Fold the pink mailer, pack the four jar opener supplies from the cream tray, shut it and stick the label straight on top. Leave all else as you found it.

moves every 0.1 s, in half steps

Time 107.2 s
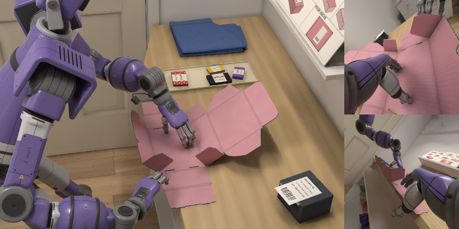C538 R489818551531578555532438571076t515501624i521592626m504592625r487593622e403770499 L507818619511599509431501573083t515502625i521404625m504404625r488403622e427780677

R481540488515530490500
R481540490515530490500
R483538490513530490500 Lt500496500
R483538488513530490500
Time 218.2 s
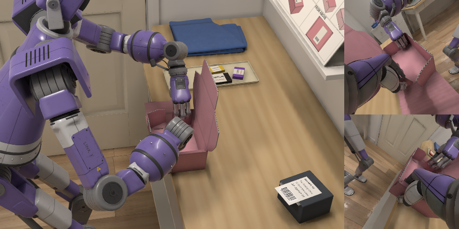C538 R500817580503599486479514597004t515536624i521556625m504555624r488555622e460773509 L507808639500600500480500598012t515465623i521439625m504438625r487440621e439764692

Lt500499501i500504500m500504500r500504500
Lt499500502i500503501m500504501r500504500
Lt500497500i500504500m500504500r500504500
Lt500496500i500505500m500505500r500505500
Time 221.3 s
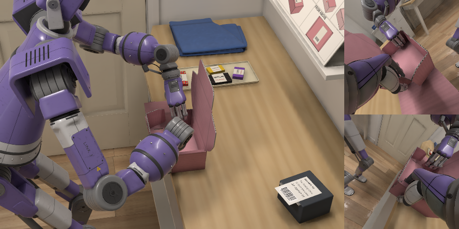C538 R500817580503599486479514597004t515537624i521556625m504556624r488555622e460773509 L506811638513599502480500598020t515470624i521435626m504436625r487435621e433765694

L498494504
L498480502t500503500i500497500m500497500r500497500
L498458500
L498444496498498500500
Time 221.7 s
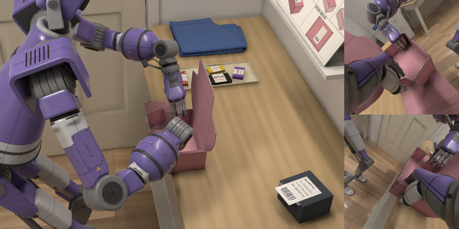C538 R500817580503599486479514597004t515537624i521556625m504556624r488555622e460773509 L506804639513599502480500598025t515473625i521433626m504433625r487432621e433764695

L497442492496498500500
L501452478490496501500
Ri500492497m501493496r499500500 L507468455482492504500
L511484438476488505500
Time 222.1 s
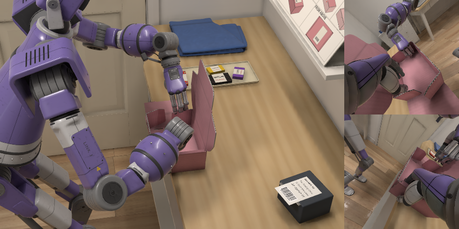C538 R500817580503599486479514597004t515537624i521556625m504556624r487556622e460773509 L506795632511599494475509597026t515473625i521432626m504433625r487432621e435763695

L514490430472486503500
L515494424472486501500
L517498420476490499500
L517504418482492498500
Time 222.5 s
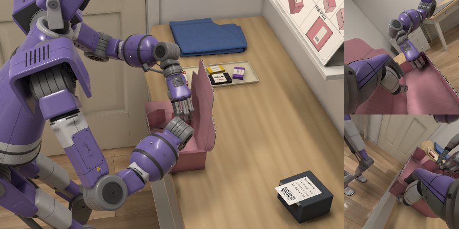C538 R500817580503599486479514597004t515537624i521556625m505556624r487556622e460773509 L510794614512596476467526591026t515473625i521432626m504433625r487432621e437769687

R500502500 L518508411486494498500
L519508415489496495500
L517510420491498495500
L514512428
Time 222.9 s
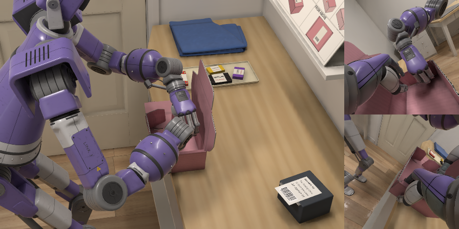C538 R500817580503599486479514597004t515537624i521556625m505556624r487556622e460773509 L514796596515594470465534588026t515473625i521432626m504433625r487432621e442775676

L515512436
L510510451
Rt501520491
L500502496
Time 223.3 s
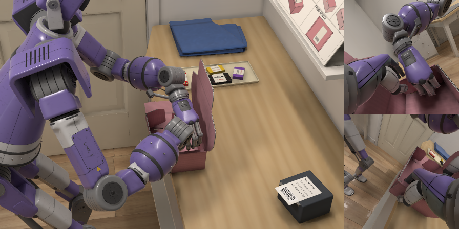C538 R500817580503599486479514597004t515537624i521556625m505556624r487556622e460773509 L515798588515594470466534588026t515473625i521432626m504433625r487432621e445776668

hold
L500500500
L500504502
L500512504
L498518504
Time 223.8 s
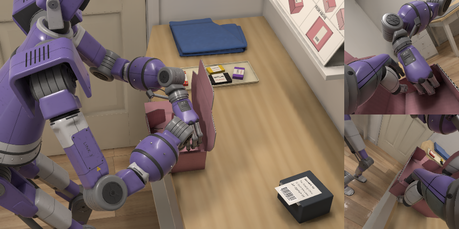C538 R500817580503599486479514597004t515537624i521556625m505556624r487556622e460773509 L515799588515594469466534588026t515473625i521432626m504433625r487432621e445777668

L498516502
L498514502
L500514502
L500516504i500501500
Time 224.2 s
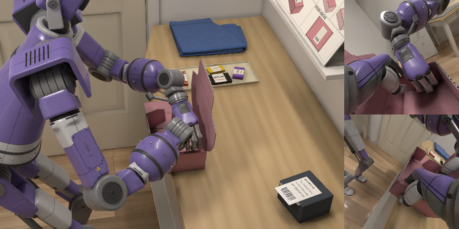C538 R500817580503599486479514597004t515537624i521556625m505556624r487556622e460773509 L515801589516594469466535587026t515473625i521431626m504433625r487432621e444777668

L498520504
L498520504
Li500504500
Li500505499
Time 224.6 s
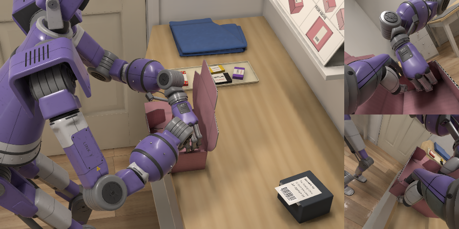C538 R500817580503599486479514597004t515537624i521556625m505556624r487556622e460773509 L515801589516593468466536587027t515473624i521429626m504433625r487432621e443777669

Li500506499
hold
L500520502i500507499
R500502500 L500524504i500508499
L499528506i500508499
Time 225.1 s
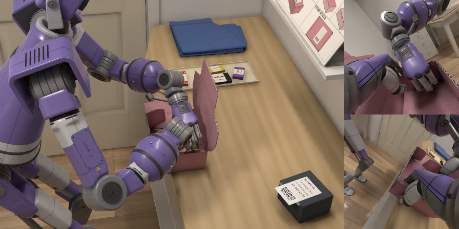C538 R500817580503599486479514597004t515537623i521556625m505556624r486556622e460773509 L515801589516593467466537587027t515474624i521429626m504433625r487432621e443777669

R500504500 L499532508i500509499m499499501
L499532506i499510499
Rm500494497r501499500 Li499512498
L498532504i499513498
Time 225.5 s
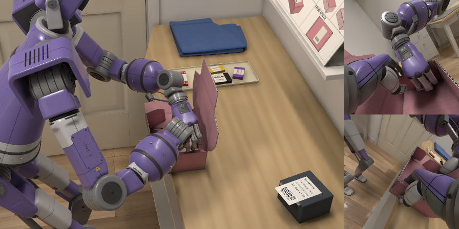C538 R500817580503599486479514597004t515537623i521556625m505556624r487556622e460773509 L515802589517593466466538586028t515474624i521428626m503433626r487432621e442778669

Li499514498m501500500
Li499514498
Li499515498
Li499516497
Rt503530486i499487495m500491496r500497499 L500530504i499517497
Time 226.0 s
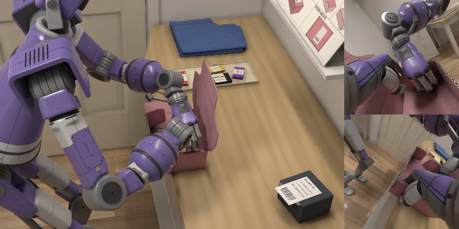C538 R500817580503599486479514597004t515537623i521556625m505556624r487556622e460773509 L515802589517592466466538586028t515474624i521429626m504433626r487432621e442778669

Rt504536480i498483492m500489494r500495498 L500524502i499517496
Rt502519492i499491496m500494497r500498499 L500520500i499517496
R502500502t500499500i501500500m501500500r500501500 L500518500i499517496
Rt501499500i502501500m501501500r501502500 Li499517496
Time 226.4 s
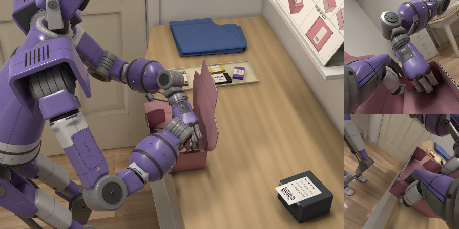C538 R500817580503599486479514597006t515535624i521557625m505556624r487556622e460773509 L515801589516593467466537587026t515474624i521432626m504435625r487432621e443778669

R502498500t500499500i501502500m500502500r500502500
Rt500499500i501502500m500502500r500503500 L498516504m499497501
Rt500498500i501503500m500503500r500503500 L500512504i500516495
Rt500497500i500503500m500503500r500503500 L500506504i500516495m499496501
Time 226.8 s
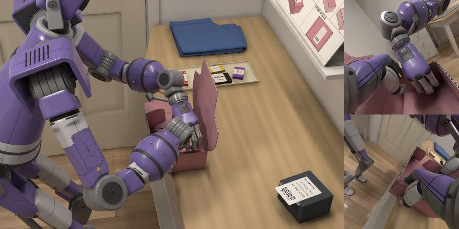C538 R500817580503599486479514597012t515533624i522560625m505560624r487559622e460773509 L515801589516593468466536587025t515474624i521434625m504434625r487432621e443777669

Ri500503500m500503500 L500500502
L498494502
L498488502i499509497m500498500
Ri500499500 L500486502i499500500m501501500
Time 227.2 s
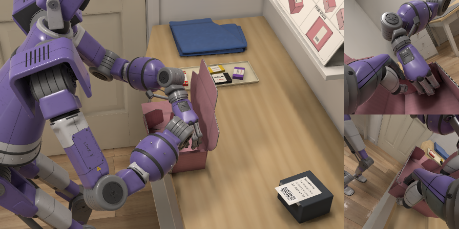C538 R500817580503599486479514597016t515531624i522563625m505562624r487561622e460773509 L515799589515594469466534587020t515474624i520447621m503431626r487432621e444777669

Rm500499500 Li500489504
Li501487504
Ri500499500 Lm500501500
Rm500499500
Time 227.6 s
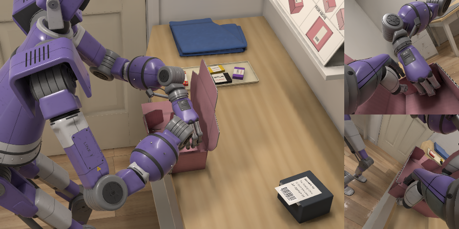C538 R500817580503599486479514597016t515531624i522562625m505562624r487561622e460773509 L515798589515594469466534588025t515473624i521434625m504432626r487432621e445776669

L498498502t500501500i500497500m500499500r500499500
L491484527t500506500i500494500m500495500r500495500
Rt500499500i499499500m499502501r500497500 L482470556
Ri499497500r500494500 L469474578t500504500
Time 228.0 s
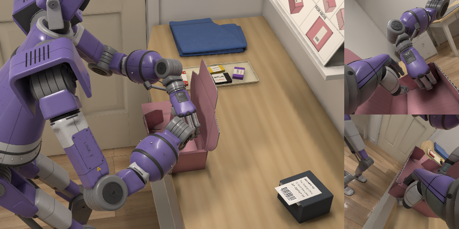C538 R500817580503599486479514597017t515530624i521561625m504562625r487560622e460773509 L513794597515594469466534587035t515478624i521428626m504428626r487427621e442775674

R500500498r500497500 L457488583500500502500
R499500494i500496500r501500499 L448496588
R501500494i500496500 L445498587500500504500
Rt501505500i500499500m500499500r500498499 L446498591
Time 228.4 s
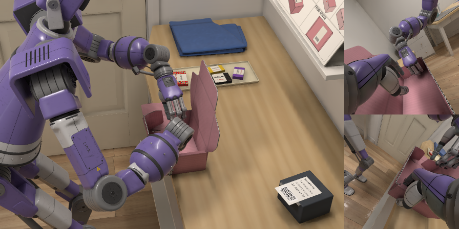C538 R501817579503599486479514597017t515529624i521558626m504563625r488559621e460773509 L501793616514594470465533587036t515479624i521428626m504427626r487427621e430771689

Rt502520494i499491496m501494498r500498499 L446500591502500504500
Rt504533486i499483492m501490496r500496499 L446500591
Rt504534483i499480490m501490496r501496499 L446500589
Rt504529485i499479490m500494497r501495498 L449504586500500504500
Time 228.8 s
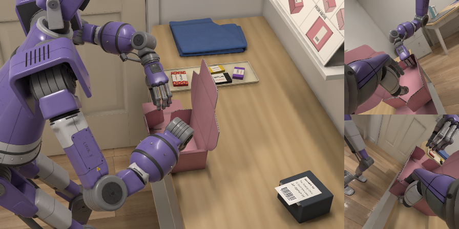C538 R501817579503599487479514597004t516538622i522557624m505557623r488557621e460773508 L489792635513595471464532588036t515479624i521428626m504427626r487427621e413761702

Rt504530484i498477489m500493497 L455508586
L467518580
L476528571502502502500
L489548542
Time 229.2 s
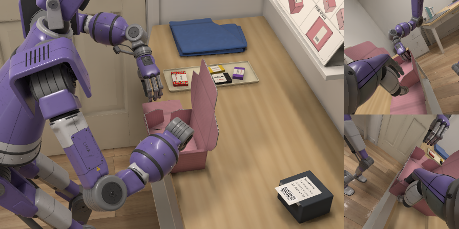C538 R501817579503599487479514597004t516538622i522556625m505557623r488556621e460773508 L483796649512595471464531588036t515479624i521428626m504427626r487427621e402752708

L497564512500504500500
R500500500 L510556481502508502500
L522538461506514501500
L529520452508522501500
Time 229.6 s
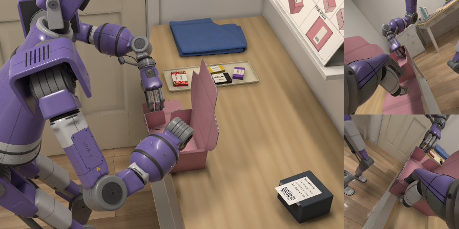C538 R501817579503599486479514597004t516538622i522556625m505557623r488556621e460773508 L485808646509596472471529591036t515479624i521428626m504427626r487427621e406760704

L529508450510526503500
L530502448510526503500
L528500446508524501500
L512502446506518501500
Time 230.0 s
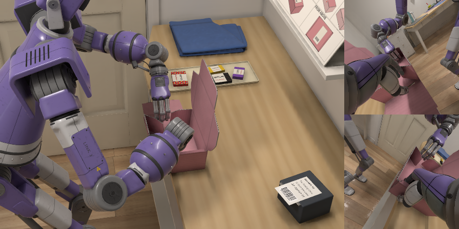C538 R501817579503599486479514597004t516538622i522556625m505557623r488556621e460773509 L491808635503597478488523597036t515479624i521428626m504428626r487427621e421766697

L494502450504514502500
L487500493500500500500
L489496548494484499500i500499500
Rt503530484 L482494574492476497500
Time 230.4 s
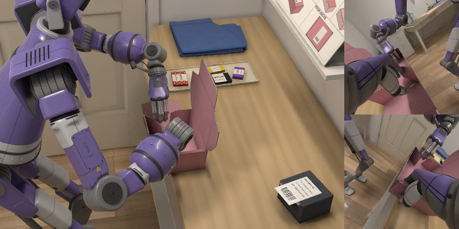C538 R501817579503599487479514597004t516538622i522556624m505557623r488556621e460773508 L489808638504597476485524596036t515479624i521428626m504427626r487427621e420766697

L476492571492472497500
L469488566490470497500
L468488558490472497500
L478492539494480499500
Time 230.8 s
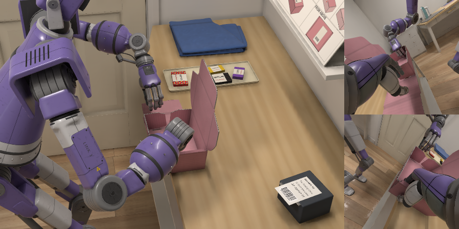C538 R501817579503599487479514597004t516538622i522556625m505557623r488556621e460773509 L483805651511595471466531589037t515479624i521427626m504427626r487427621e404758705

hold
hold
hold
hold
Rt502530485m500493497r500495498
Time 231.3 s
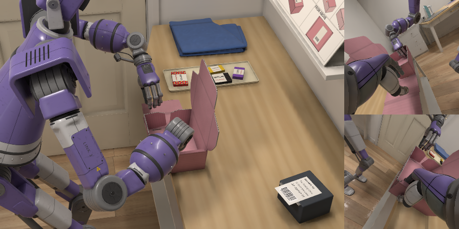C538 R501817579503599486479514597004t516538622i522556625m505557623r488556621e460773509 L483805651512595471465531588037t515479624i521427626m504427626r487427621e402756706

L498500500
L498502500
hold
hold
hold
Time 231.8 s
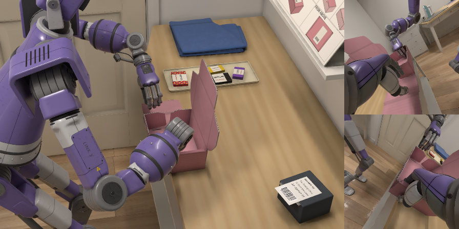C538 R501817579503599486479514597004t516537623i522556624m504556623r487556621e460773509 L482805651511595471465531588037t515479624i521427626m504427626r487427621e401756706

L504488502489494507500t500504500i500496500m500495500r500495500
L509478505479486514500t500510500i500490500m500490500r500490500
L513474507474482519500t500515500i500486500m500485500r500485500
L513474507474482519500t500517500i500484500m500484500r500484500
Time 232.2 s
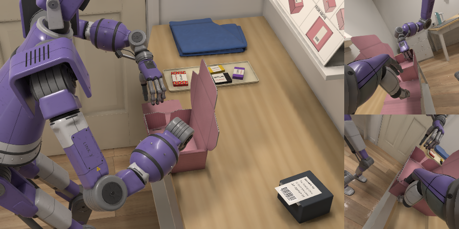C538 R501817579503599486479514597004t516537623i522556624m504556623r487556621e460773509 L484802652506592460455538581056t515488625i521417626m504417626r487417621e402757705

L511474505474484519500t500518500i500484500m500483500r500485500
L511474505474484519500t500517499i500484499m500484500r500487500
L511474507474484519500r500491500
L511476505474484519500m500495499r500493500
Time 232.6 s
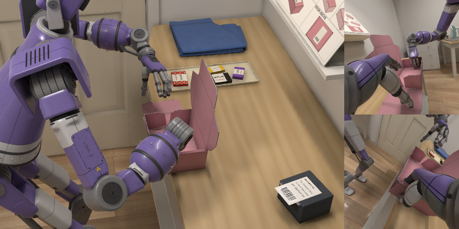C538 R501817579503599486479514597004t516537623i522556624m504556623r487556621e460773509 L486795653499581442438545564096t515510624i521396625m504396626r487398622e402758705

L510482501474482517500
L512486497474482519500e498506496
L513492490476484519500
L517494486476484519500
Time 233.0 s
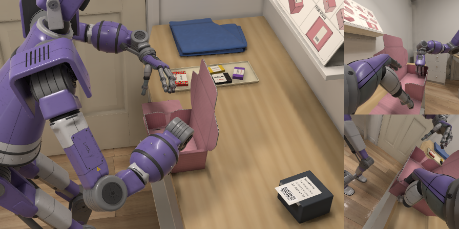C538 R501817579503599486479514597004t516537623i522556624m504556623r487556621e460773508 L489792651497568427424546547096t515511623i521396625m504396625r487395622e402760703

L514498482474484517500
L514500480474482517500
L514502480474482519500
L516502480474484519500
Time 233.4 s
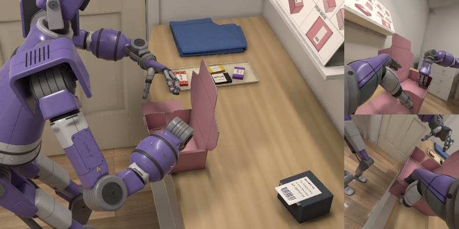C538 R501817579503599486479514597004t516537623i522556624m504556623r487556621e460773509 L492791646498552415414542528096t515511623i521396625m504396625r487395622e401764700

Rr501494498 L516502480474484519500
L514502480476482519500
L514502478476482519500
L514502478474482517500
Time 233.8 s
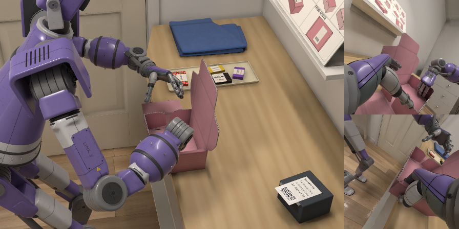C538 R501817579503599486479514597004t516537623i522556624m504556623r488555621e460773509 L495791641504536407406533509096t515511623i521396625m504396625r487395622e400768696

L516502478474482517500
Rt501530486r501494497 L514504478476484517500
L511508477479486514500
L511512473483490512500e500514482
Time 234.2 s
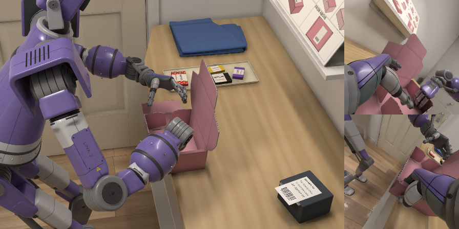C538 R501817579503599486479514597004t515537623i522555624m504556623r488555620e460773509 L498791636511520403403522494096t515511623i521396625m504396625r487395622e399773690

L511520469491494507500
L508526467496496502500
L503518477
L501506492
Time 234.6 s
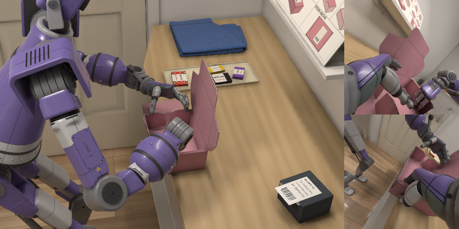C538 R501817579503599486479514597004t515537623i522555624m504556623r488555620e460773509 L500795631513517402402520491096t515511623i521396625m504396625r487395622e400776686

hold
hold
L500510502
L502520502500502496500
L502522502
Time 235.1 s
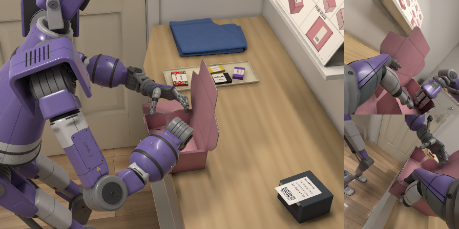C538 R501817579503599486479514597004t515537623i522555624m504556623r488555620e460773509 L500797631513517402402520491096t515511623i521396625m504396625r487395622e400777684

Rt501523490i498483492m500495497r500496498 L500518500
Rt500508497i499494498m500498499r500499499 L500514500
R498500502t500499500i501500500m500501500r500501500 L500514500t500496501i500504501m500503500r500503500
Rt500499500i501501500m500501500r500501500 L498512500502500500500t500492502m500502500r499505500
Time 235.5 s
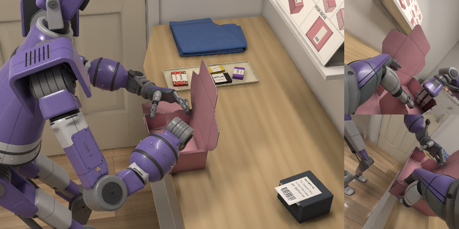C538 R500817580503599486479514597006t515535623i521556625m504557623r488556620e460773509 L500800631512517402403522492096t517510624i521397625m504396625r489395621e401779682

R500500504t500499500i500502500m500502500r500502500 L498512500502500498500t499482503i500508502m500505501r498508500
Ri500502500m500502500r500502500 Lt498469502i499515503m500509501
Rt500500499 L498510500500500498500t499457497i499523502m500513500r497505501
Rt500501499 L498510500t500466495i499520501m500511500r497505501
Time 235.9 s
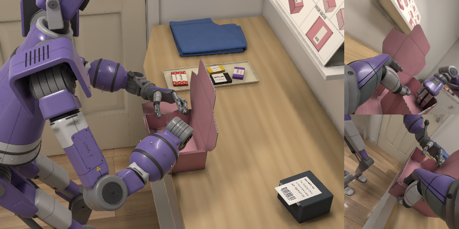C538 R500817580503599486479514597011t515533624i522559625m504559623r488558620e460773509 L500800631513518402403525492063t517485627i520410628m504404626r490400621e401779681

R500500500i500500499 L498510498498500500500t501476490i500521495m500518498r497508501
Rt500502499 L498510498500500498500t498527500i501493497m500505500r498513501
Rt500500501i499500500m500503501r500501501 L498512498t497536503i501483498m500497500r498513501
Rt501505499i499497500m500501501r500498501 Lr498511500
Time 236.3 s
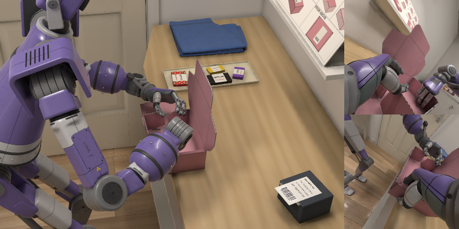C538 R500817580503599486479514597013t515531623i522560624m504560624r488559621e460773509 L500801631513518402405529492045t519477624i521419626m504416625r490410621e401780680

Rt501513496i499493498m500499500r499500500 L500502500500500500500t496522500r497507500
Rt502517495i499491497m500497499r500498499 Lt495519499
Ri499494498r500498499 Lt494515498r497502500
Rt501512496i500494498m500498499r500499500 Lt495509498r497500500
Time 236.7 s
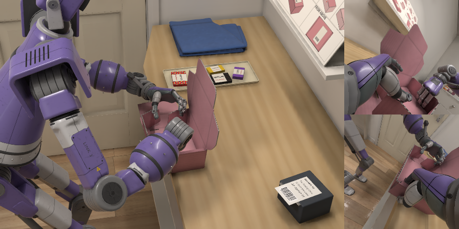C538 R500817580503599486479514597006t515536623i521557624m504559623r488558621e460773509 L500800631513518403405530493073t515500624i521412625m504412625r489416621e401780680

Ri500493498m500498500 Lr496500500
Rt501509497i500494498 Lt499500500r496500501
Rt500504499i499498500m500501501 L498508500498500504500t500497500r497499501
R500498504t500502500i500499500 L496514500497500506500t501495501
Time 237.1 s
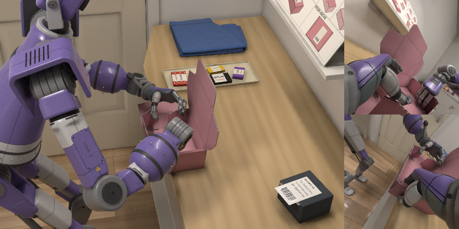C538 R500817580503599486479514597007t515536623i521557625m504558624r487558621e460773509 L500800631513518403405530492074t513501623i521412625m504412625r488412622e401780680

R501498506t499500500i499500500m500502501 L494518499497500508500t502494501r497500500
Rt499500500r500501500 Lt502494501
R502500502t499500500i500501500 Lt502495501
Rm500501500 L498514502497500506500t501497500
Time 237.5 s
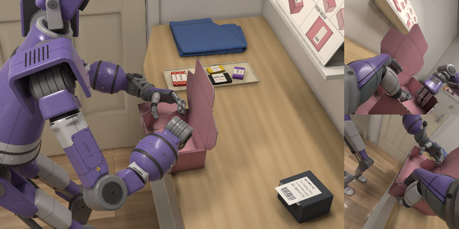C538 R500816580503599486479514597012t515532624i520558625m504560625r487558621e460773509 L500801631513518402405530492068t515495624i521412625m504412625r489410621e401780679

Rt500501500 Lt500499500r495503501
Rt500501500r500501500 Lt500501500r494504501
hold
L500514500t499501500r494505500
R504500502t500500499
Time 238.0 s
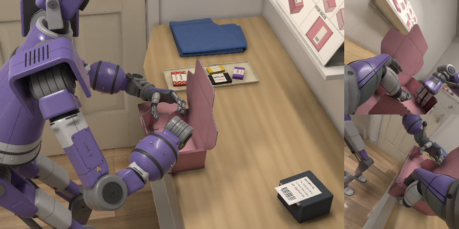C538 R500816580503599486479514597013t515532625i521559625m504561625r487560621e460773509 L500801631513517402405530492067t515494625i521412625m504412625r489410622e401781679

Ri500500501 Lr494505500
hold
Rt500501500 Lr493504501
Ri500499499 Lr493504501
Lt500499500i500502500m500502500r495505501
L498500500i500501500m500501500r498505500
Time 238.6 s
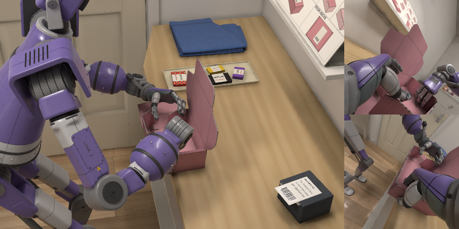C538 R501816580503599486479514597014t515531624i521560625m504561625r487560621e460773509 L500801631513517402405530493067t515494625i521412625m504413625r488411622e401781679

L500482500t501492500i500505500m500502500r499504500
L500470500501502506500t501486499i500508500m500504499
Rt500502500 L500464500504504500500t501486499i500508500m500505499r501506500
R500500498504498502500t501507499i500496499m500499500 L500470500513508492500t500488499i500508500m500507500r500508500
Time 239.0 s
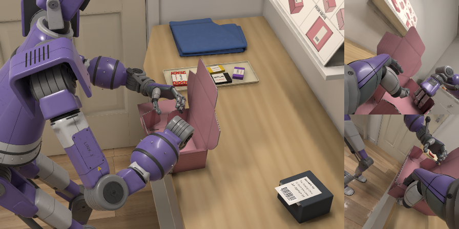C538 R501816581503599486479514597015t515531624i521560625m504561625r487560621e460773509 L499795631512519403404529494048t516482624i521420625m504417625r487416622e400778683

R502500496510498503500t501512497i500493498m500497499r500499500 L500480500521512488500t499501501i500502500m500502501r500503500
R502500496512498503500t501516495i499491497m500496499 L500486500526514483500t499499501i500506500m500506501r500505500
R502502496512498503500t501512496i499492497r500499500 L500486498526514483500t499499500m500510500r500509500
R501502494512498503500i499490497m500497499r500499500 L500486496528514483500t500496500i500505500m500512500r500511500e520478530
